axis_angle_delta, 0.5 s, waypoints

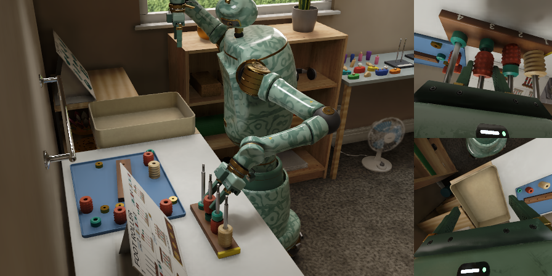R 352 -101 411, 1 0 -100, -1 100 0, 110. L 325 610 91, 65 14 -75, -22 98 0, 43. Base. Camera 522 1743 933, -14 -87 -47, -99 16 1

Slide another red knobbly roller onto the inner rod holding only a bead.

right position: 0.0 0.0 0.0
left position: 0.0 0.0 -1.0; rotation: -0.51 0.76 0.40 0.2; gripper: 3.3
base: 0.0 0.0 0.0
